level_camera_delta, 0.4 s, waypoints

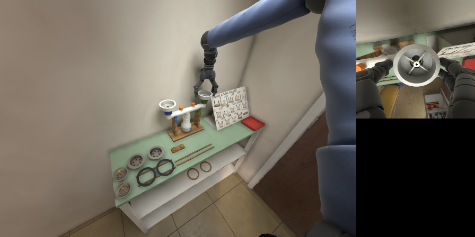R 196 401 804, 0 100 1, 96 0 27, 111, tips 0 -67 176, 15 66 178, -15 66 178. Base. Head -8 38. Camera 719, 0 62 78, 100 0 0

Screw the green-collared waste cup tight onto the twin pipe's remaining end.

R500501501500500500498t500502500i500497500m500497500 B500500500 E501500
